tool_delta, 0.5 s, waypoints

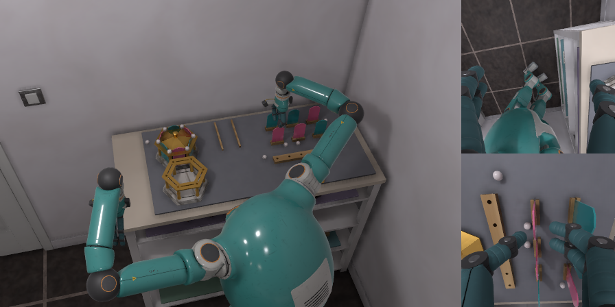R 230 1535 1500, -1 100 0, -24 0 97, 27, tips 0 -23 145, 12 22 146, -12 22 146. L -339 1395 888, 0 100 -1, -1 1 100, 126, tips 0 75 145, 12 -74 147, -12 -74 147. Base. Camera 1682, 1 76 65, 100 -1 0

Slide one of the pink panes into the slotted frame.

R499495516498500501491t500505500i500495500m500496500 L500500500 B500500500
